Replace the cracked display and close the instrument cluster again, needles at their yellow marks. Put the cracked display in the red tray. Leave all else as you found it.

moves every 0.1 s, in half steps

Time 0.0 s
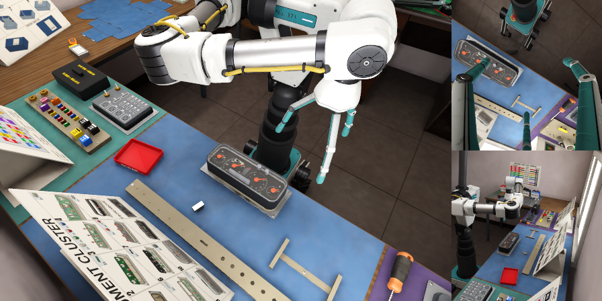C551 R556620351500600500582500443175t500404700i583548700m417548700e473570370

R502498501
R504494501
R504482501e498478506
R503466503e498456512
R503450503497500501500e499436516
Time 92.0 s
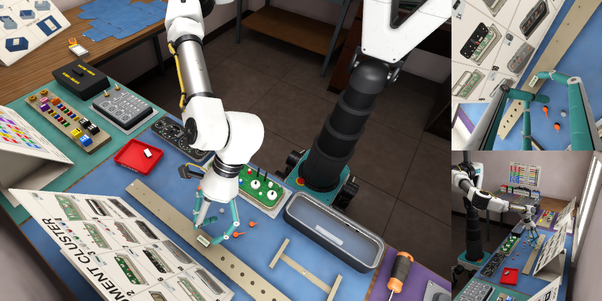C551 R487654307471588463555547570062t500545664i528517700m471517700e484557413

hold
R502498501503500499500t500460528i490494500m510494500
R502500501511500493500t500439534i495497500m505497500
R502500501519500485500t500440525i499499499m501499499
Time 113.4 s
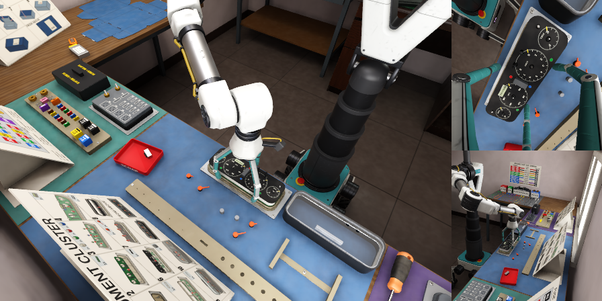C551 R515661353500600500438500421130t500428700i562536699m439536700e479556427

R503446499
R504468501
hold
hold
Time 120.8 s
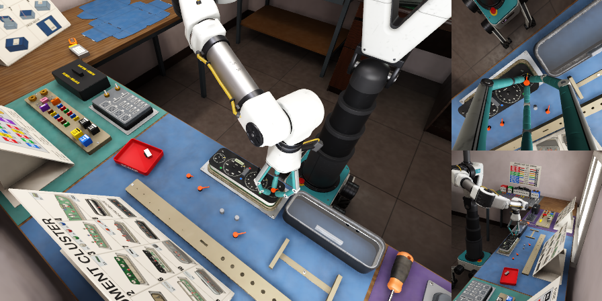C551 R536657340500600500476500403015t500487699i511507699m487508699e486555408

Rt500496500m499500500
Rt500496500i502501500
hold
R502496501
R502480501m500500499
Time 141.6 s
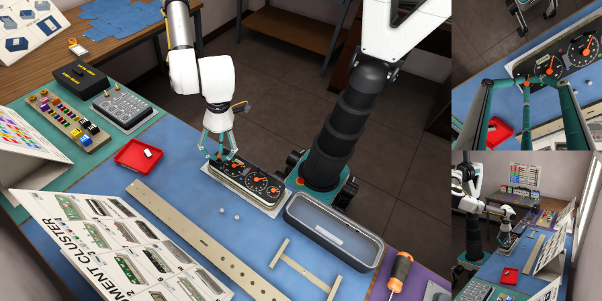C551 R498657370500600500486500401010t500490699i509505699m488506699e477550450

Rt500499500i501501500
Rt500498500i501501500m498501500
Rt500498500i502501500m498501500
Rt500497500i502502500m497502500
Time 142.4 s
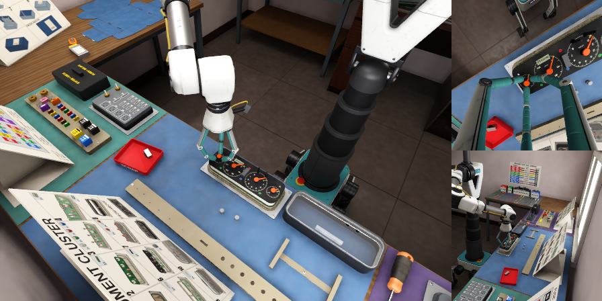C551 R498657370500600500486500401018t500486699i513507699m485508699e477550450

R503440499t500499500m499500500
R504454499t500499500i501501500m502499500
R504478501t500499501
R502492501
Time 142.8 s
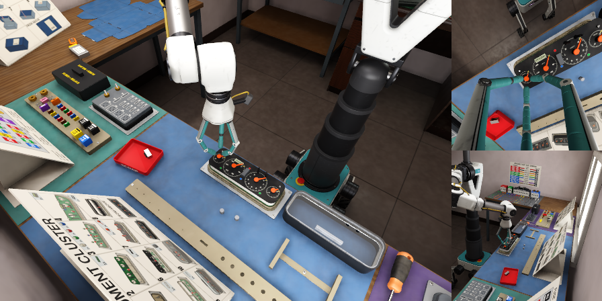C551 R498649370500600500486500401020t500484699i514508699m485508700e477547452

Rt500499500
hold
R505496497t500504500i499499501m503499500
R518490489500506500500i497498501m505498500
R532486476500512500500t500505500i496498500m505498500
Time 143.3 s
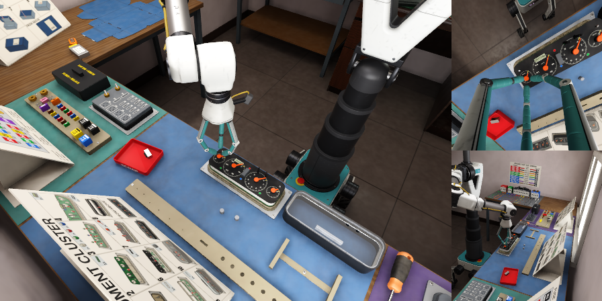C551 R498648370500600500485500401015t500487700i513508700m488507700e477547451

R552490462500522500500t500505500i495497500m505497500e501500450
R560502454499528502500t500505500i495497500m505497500e502502434
R552522460499526502500t500505500i496497500m505497500e504512440
R535536473500520500500t500505500i495497500m505497500
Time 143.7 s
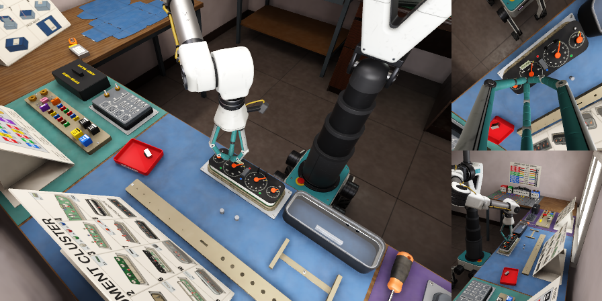C551 R507649363499600500472500404002t500493700i507504700m494504700e477547441

R519532487500512500500t500504500i495497500
R509522497t500504499i495497498m506496498
R504512499t500507498i493496497m508495497
R504510501500502500500i493496497
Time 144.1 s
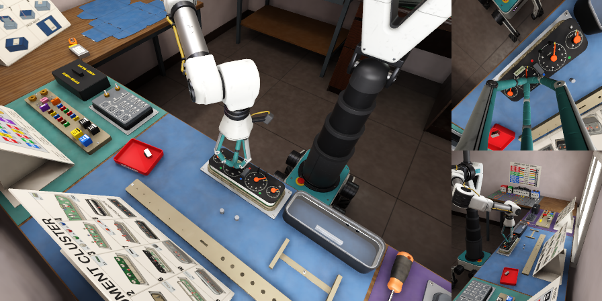C551 R509653361500600500467500406000t500495700i505503700m495503700e477550438

R504506501500514500500
R502506501500524500500t500509496i490494495m511493495
R502506501500522500500
R502504501500514500500i490494496
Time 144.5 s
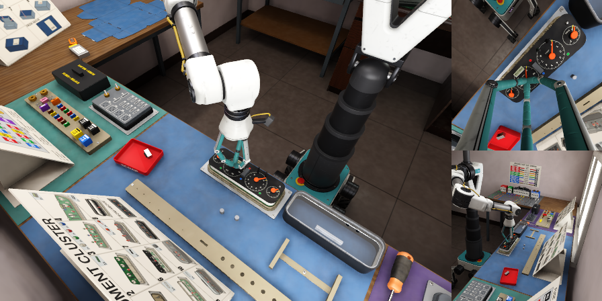C551 R509654361500600500458500409000t500495700i505502699m496503700e477550438

R502496501
R504486501
R504470501
R504454499t500510497i488494495m512493495
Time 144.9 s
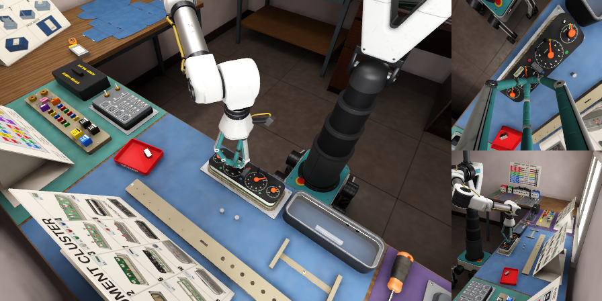C551 R509653361500600500455500411000t500495700i505503700m496503700e477550439

R502446501t500511496i487493494m513492494
R502448501t500512496i486492494m515491494
R502462501t500513495i485491493m516490493
hold
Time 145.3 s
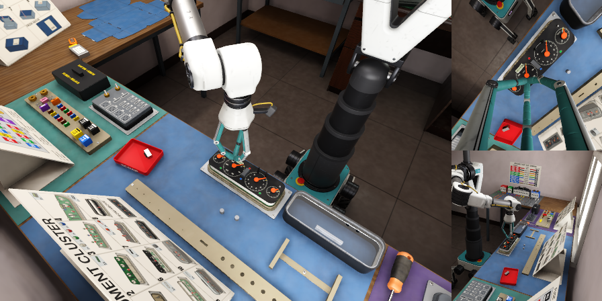C551 R509644361500600500455500411000t500496700i505503700m496503700e477546440

hold
Rt500505498i494496497m507495497
Ri494497498m506496497
Rt500505498
R516492490500498500500
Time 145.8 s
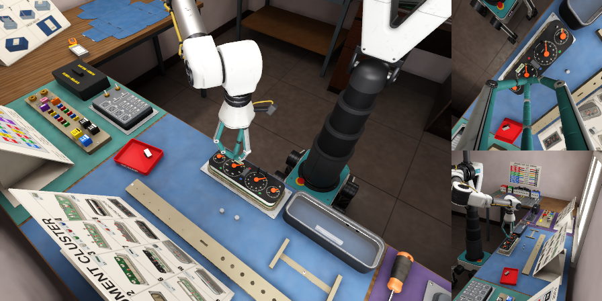C551 R509643361500600500455500410000t500495700i505503700m496503700e477546440

R540484473500496500500t500505498
R570482448500492500500e510496428
R595486429500488500500e517498398
R609502418500486500500
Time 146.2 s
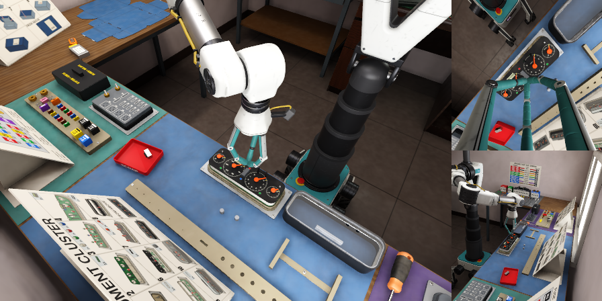C551 R520641352500600500460500408000t500495699i505503700m496503700e478546430

R614522416500484500500
R597544429500486500500
R570564450500488500500
R539564474
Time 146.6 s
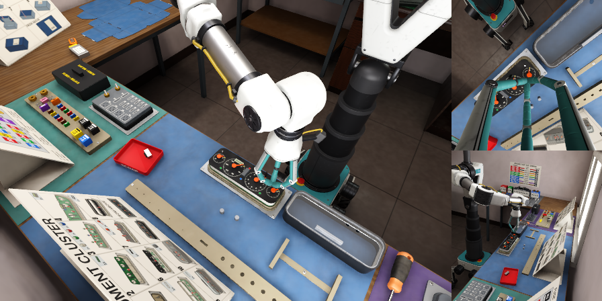C551 R535649341500600501467501405000t500495699i505503700m496503700e484550410

R516544490498496499500m507496497
R507524498t500504498
R502512501m506496497
R502508501498504499500
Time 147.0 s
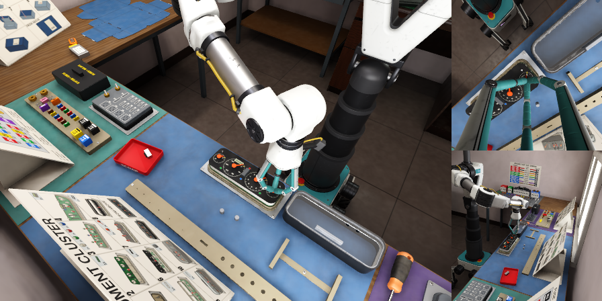C551 R536654340500600500468500405000t500495699i505503700m496503699e485554408

R502506501500512500500m506497498
R502504501500520500500t500508497i490494496m510494496
R502502501500526500500
R502502501500522500500
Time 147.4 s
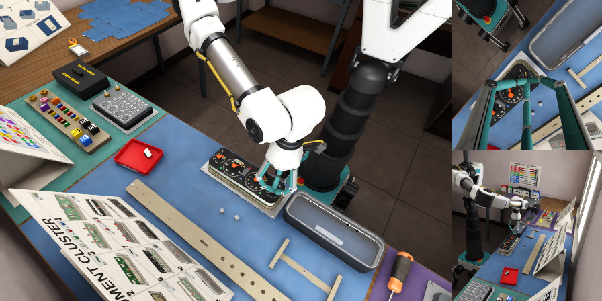C551 R536654340500600500458500409000t500495699i505502700m496503699e485555408

hold
R503498503t500509498
R503490503m511494497
R503476503
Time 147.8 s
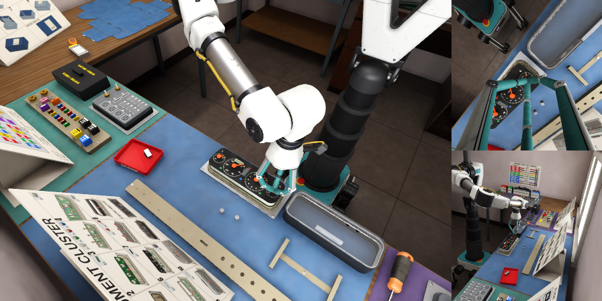C551 R536654340500600500455500411000t500496700i505503700m496503700e485555408

R502460501t500509497i488493495m512492495
R502450501t500510496i487493495m513491494
R502446501t500512496i486492494m514491493
R504454501t500513495i484491493m516490492
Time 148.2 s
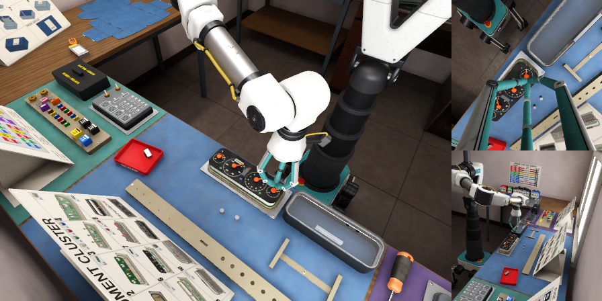C551 R536646340500600500455500411000t500496700i505503700m496503700e484551409

R504470499
Rt500512495
Rt500505498i493496497m507495497
Rt500504498i494497497m506496497
hold
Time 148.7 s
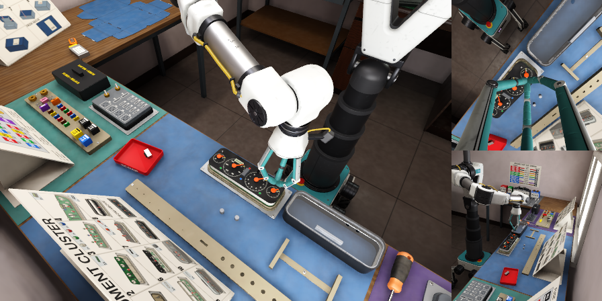C551 R536643340500600500455500411000t500495700i505503700m496504700e484550409

R502502501
R502516501499492502500
R502534501499482502500
R502546501500476500500
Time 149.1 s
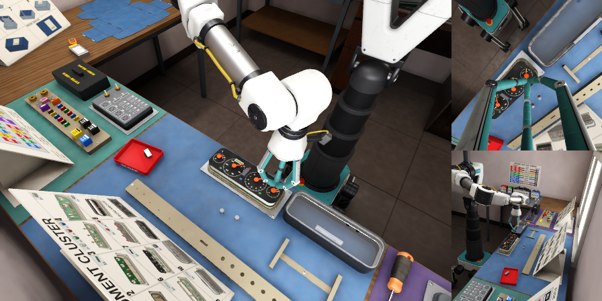C551 R536647340500600500460500408000t500495699i505503700m496504700e484551409

R504550501500476500500e506518494
R504538501500482500500e503512499
R504524501
R503514499
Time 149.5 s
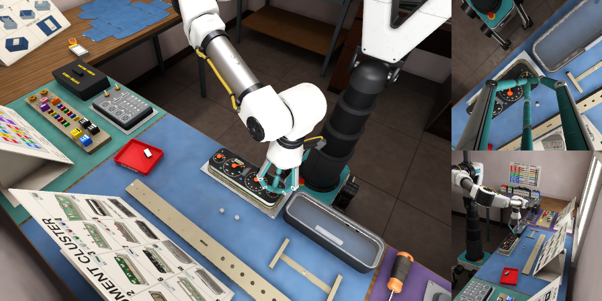C551 R536653340500600500469500405000t500495699i505503700m496504700e485553408

R502510501500502500500
R502506501500510500500
R504504501500518500500
R504504501500524500500t500508497i489494496m511494496
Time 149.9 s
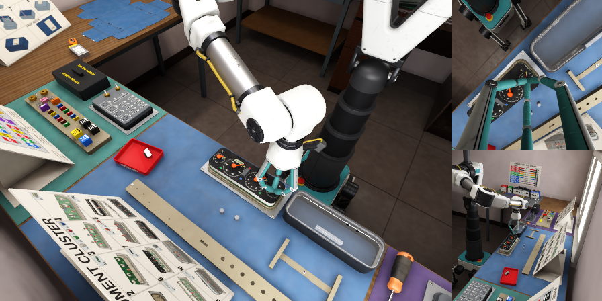C551 R536654340500600500463500407000t500495699i506503700m496503699e485554408

R504504501500526500500t500512495i485491493m515491493
hold
R503502503500510500500t500510497i487493495m512492495
R503494503t500508498i490495497m510493497
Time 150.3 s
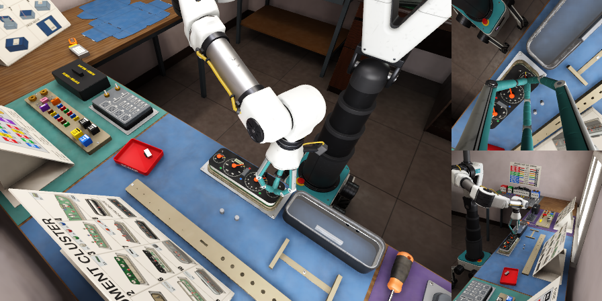C551 R536654340500600500454499411000t500496699i505503700m496504699e485554408

R503484503i490494496
R504468501t500509497i489493495m511492495
R503454499t500510496i487493494m513491494
R503448499t500511496i486492494m514491494
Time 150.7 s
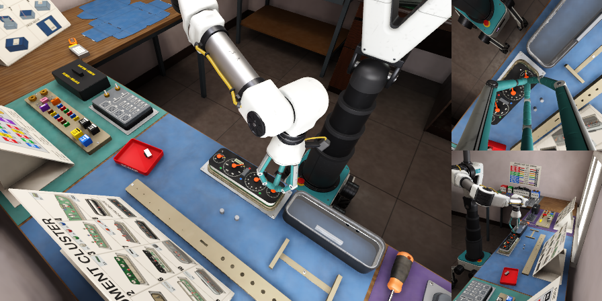C551 R536650340500600500454500411000t500496700i505503700m496503700e485552409

R502448501t500512495i485491493m515490493
R504462501i484491493
hold
Rt500509497i489494495m511492495
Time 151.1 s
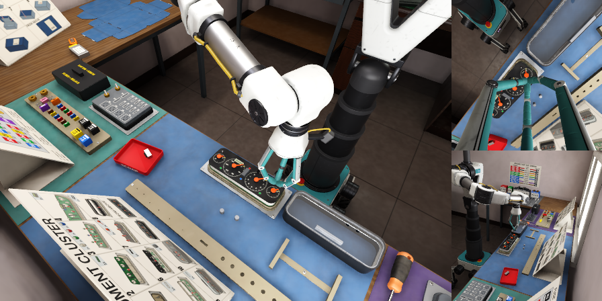C551 R536644340500600500454500411000t500496699i505503700m496503700e484549409

Rt500504498i494497497m506495497
Rm506496497
hold
R502508501502496501500
R502524501502486501500
R502540501500478500500
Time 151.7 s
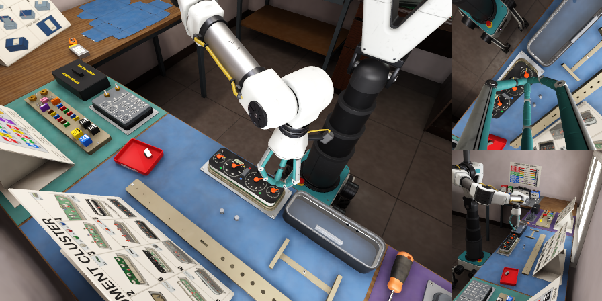C551 R536645340500600500456500410000t500495699i506503700m496504700e485550409

R502550501500474500500
R504546501500480500500
R504532501500488500500
R503518499
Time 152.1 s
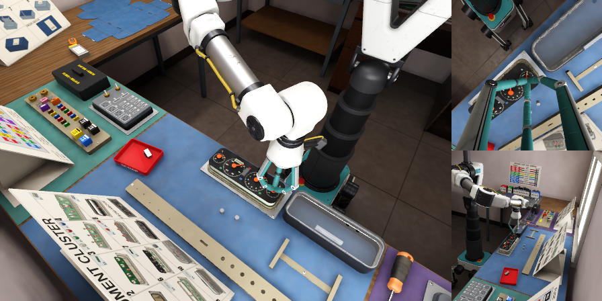C551 R536652340500600501467500406000t500495699i506503700m496504700e485554408

R502512501
R502508501500504500500t500504499
R504504501500512500500
R504504501500520500500i494497498
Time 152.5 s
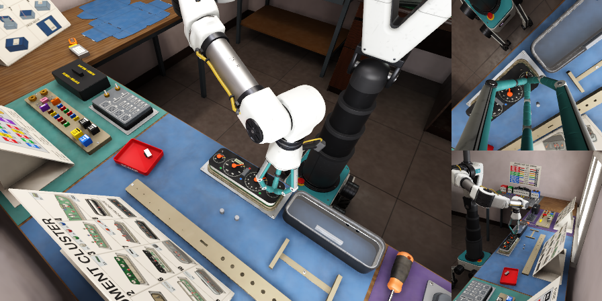C551 R536654340500600500466500406000t500495699i506503699m496503699e485554408

R504504501500524500500t500508497i489494496m511494496
R504504501500522500500t500512495i484491493m515491493
hold
R503498503t500508497i490495496m510493496
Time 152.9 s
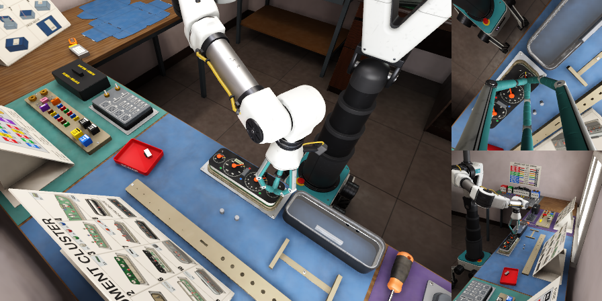C551 R536654340500600500455500411000t500496699i505503699m496503699e485555408

R503490503t500508498
R504476501i489494496
R502460501
R502450501t500509497i488493495m512492495
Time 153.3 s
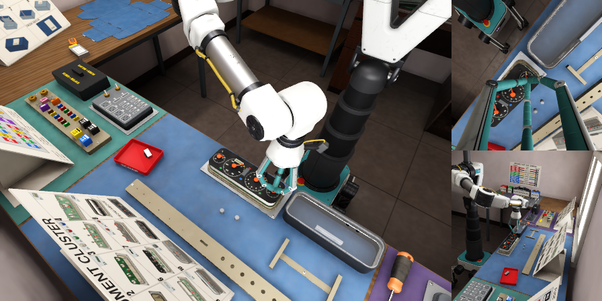C551 R536651340500600500454500411000t500496699i505503700m496504700e485554409

R502446501t500511496i487492494m513491494
R504454501t500508497i490494496m510493496
R504470499t500505499i493497498m506495498
hold
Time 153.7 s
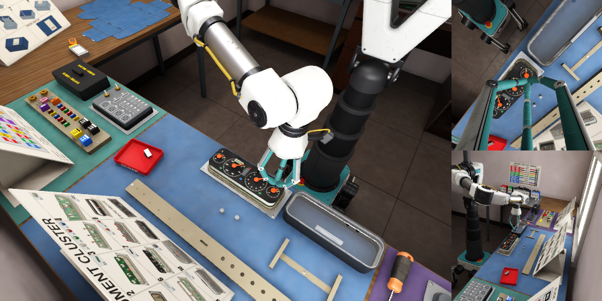C551 R536644340500600500454500411000t500496700i506503700m496504700e484550409

Rt500505498i493497497
Rm507495497
R502498501
R502500501
R502516501500490500500t500504498
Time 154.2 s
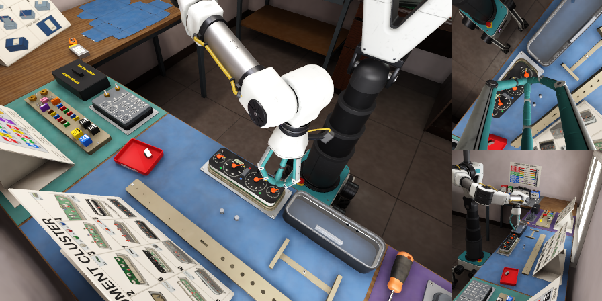C551 R536644340500600500455500411000t500495699i505503700m496504700e484550409

R502534501500482500500m507496497
R502548501500476500500
R502550501499476502500
R504538501499482502500m506496497e504512495
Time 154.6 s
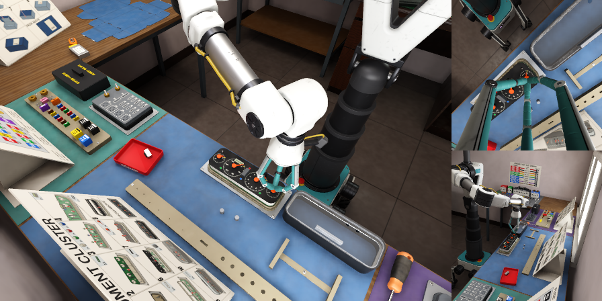C551 R536650340500600500465500406000t500495699i505503700m496504700e485553409

R504524501
R504514501
R503508499500502500500i494497498
R502506501500510500500
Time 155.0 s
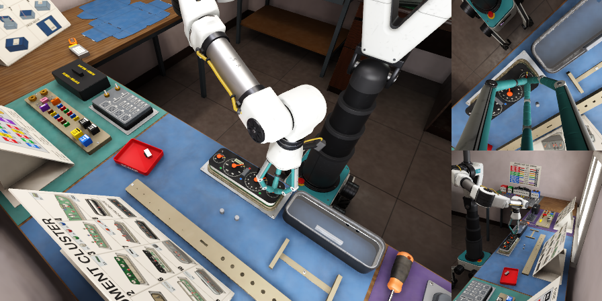C551 R536654340500600500468500405000t500495699i506503700m496503699e485554408

R502504501500518500500
R502504501500524500500
R502502501500526500500t500508497i490495495m510494496
R504502501500520500500
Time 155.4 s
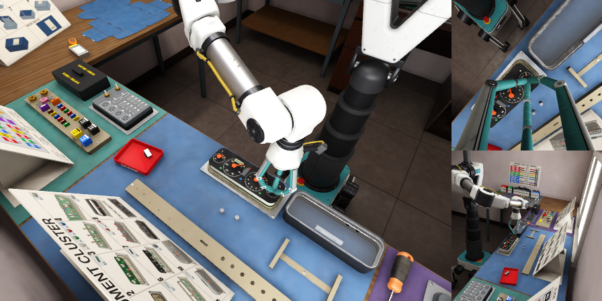C551 R536654340500600500456500410000t500495699i506503699m496503699e485554408

Ri490495496
R504494501i489494496m510493496
R504484501t500510497i488493495m512492495
R504468501t500511497i486492495m513491495
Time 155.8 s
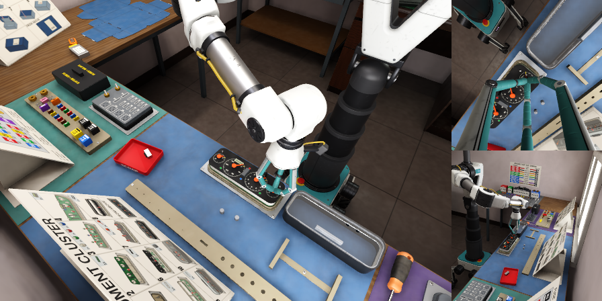C551 R536654340500600500454500411000t500495699i505503699m496503699e485554408

R502454501t500512496i485492494m515490494
R502448501t500512495i484491493m515490493
R502448501
R504462501m515490493
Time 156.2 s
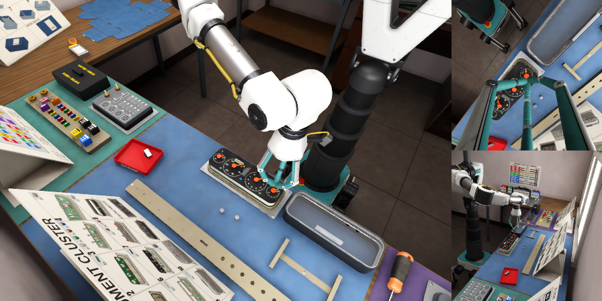C551 R536646340500600500454500411000t500496699i505503700m497504700e485551409

Rt500512496
R502492501t500505499i493496497m506495497
Rt500504499i494497498
hold
Rt500505498i493497497
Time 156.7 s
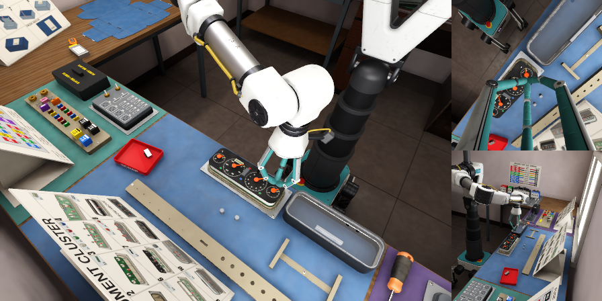C551 R536643340500600500454500411000t500495700i506503700m496504700e484549409

R502508501500494500500i493497497m506496497
R502524501500484500500
R502540501500476500500
R502550501500474500500
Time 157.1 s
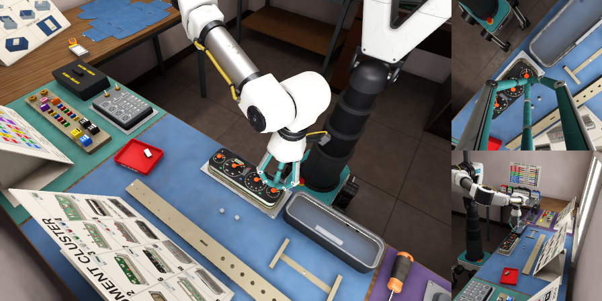C551 R535648340500600500462500408000t500495700i506503700m496504700e485551409

R504546501500478500500
R504532501
R504518499
R504512499
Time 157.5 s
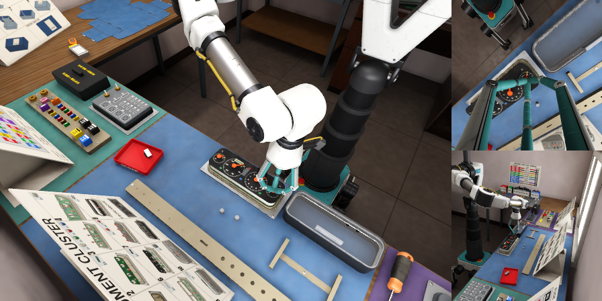C551 R536654340500600500469500405000t500495700i506503700m496504700e485554408

R504508501500504500500t500504498
R502504501500514500500
R502504501500522500500t500508497i489494495m511493496
R502502501500528500500m510493496
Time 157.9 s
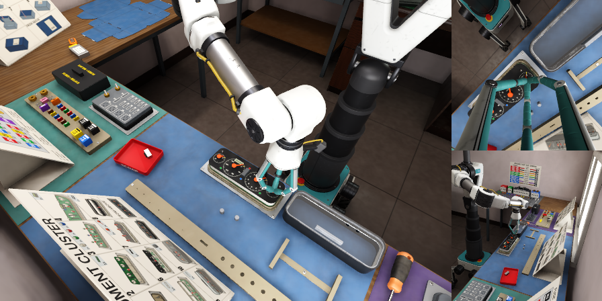C551 R536654340500600500462500408000t500495699i505503700m496503699e485555408

R502502501500524500500i490495496
hold
R503498503i489494496
R503490503t500510497i488494495m511492496
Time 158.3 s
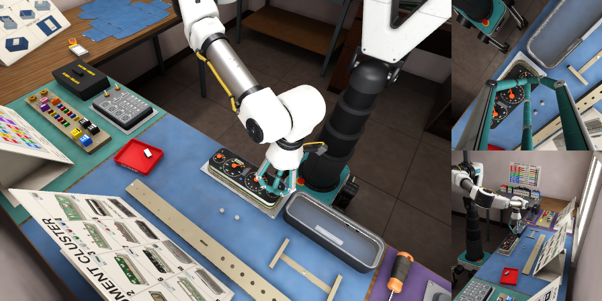C551 R536654340500600500454500411000t500496699i505503700m496504699e485555408

R503476503t500509497i489494495
R502460501i489494496
R503450499t500509497i488493495m512492495
R503446499t500510496i486492494m513491494
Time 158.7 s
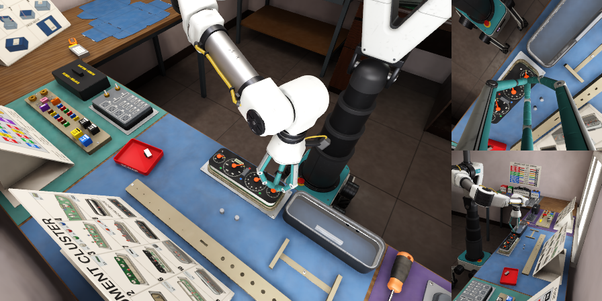C551 R536648340500600500454500411000t500496699i505503700m496504700e485553409

R504454501t500512496i485492493m515490493
R504470501i484491493
Rt500509497i488494495m511492495
Rt500504498i493497497m506495497
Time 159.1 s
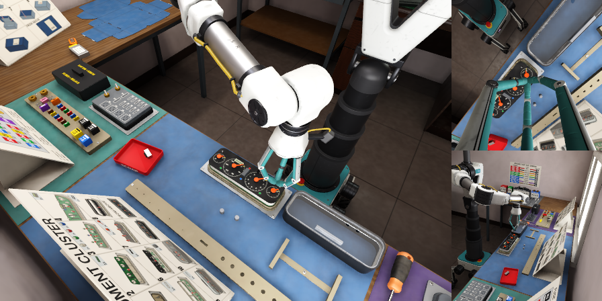C551 R536643340500600500454500411000t500496699i505503700m496504700e484550409

hold
Ri493497497
R502502501
R502516501500490500500
R502534501500480500500m506496497e503510497
R502546501500474500500i493497497
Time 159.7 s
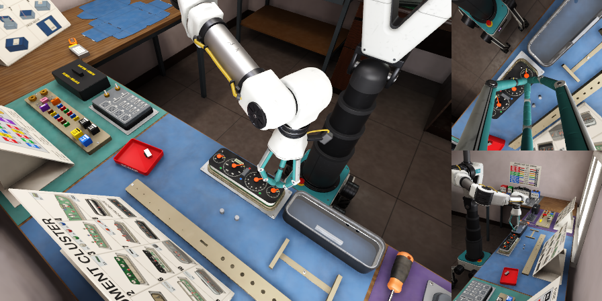C551 R536646340500600500458500409000t500495699i506503700m496504700e484551409

R502550501500474500500
R504538501
R504524501
R503514499
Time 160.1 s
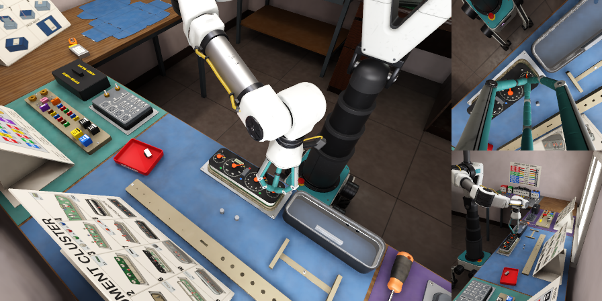C551 R536653340500600500468500405000t500495699i506503700m496504700e485554408

R503510499
R502506501499508502500
R504504501499518502500t500504499i494497498m506496498
R504502501500526500500t500507497i490495496m510494496
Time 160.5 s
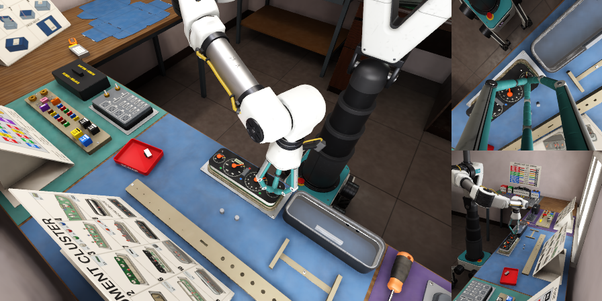C551 R536654340500600500467500406000t500495699i506503700m496504699e485554408

R502502501500526500500t500508497
R502502501500520500500t500509497i489494495m511493496
Rt500508498i489494496m510493497
R504494501
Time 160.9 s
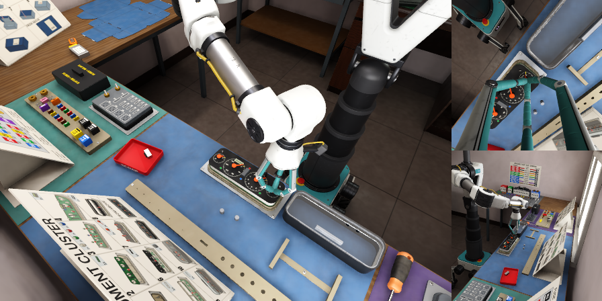C551 R536654340500600500454500411000t500496699i506503700m497504699e485555408

R504484501m511492496
R504470501t500510497i487493495m512491495
R502454501t500511496i486492494m514490494
R504448501t500512495i484491493m515490493
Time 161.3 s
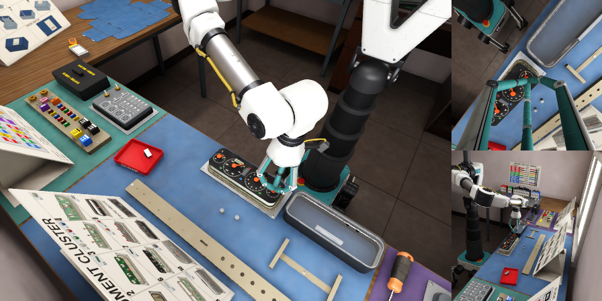C551 R536650340500600500454500411000t500496700i505503700m497504700e485553409

R502448501t500512495
R502462501
R502478501
Rt500509497i488494495m511492495
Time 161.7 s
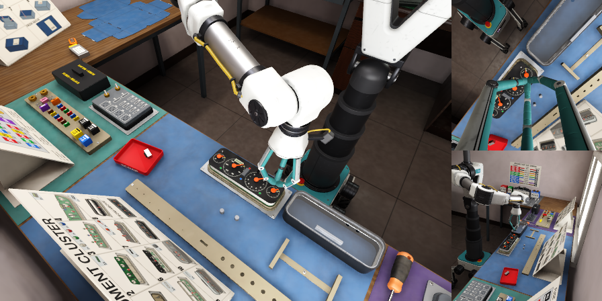C551 R536644340500600500454500411000t500496699i505503700m497504700e484550409

Rt500504498i493497497m506495497
hold
Ri493497497
R490494512
R466486529500498500500m506496497
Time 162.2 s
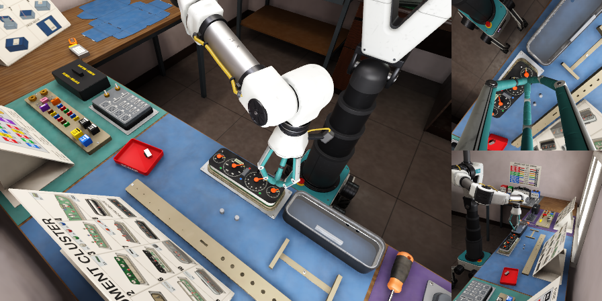C551 R535643341500600500454500411000t500495699i506503700m496504700e484550410

R434482553500496500500i493497497
R409484572500494500500
R392490586500494500500
R386498591502494501500e473486634
